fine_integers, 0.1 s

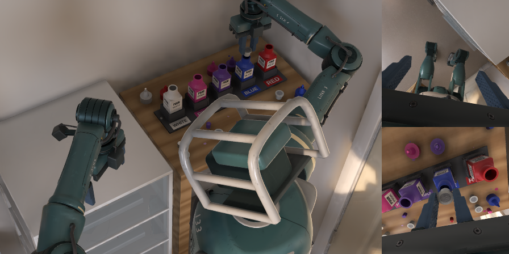R 282 -603 148, -1 -1 -100, -61 -79 1, 25. L 348 58 274, 0 0 -100, 0 -100 0, 110. Base. Camera -120 653 1336, 27 -59 -77, -89 -45 3
28157,-60281,14845,29614,-10183,-99,2534,34759,5802,27412,31412,-4,4,11000,0,0,0

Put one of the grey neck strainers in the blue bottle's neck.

28210,-60298,14683,29613,-10148,-87,2056,34764,5794,27408,31415,-4,4,11000,-22,8,-1
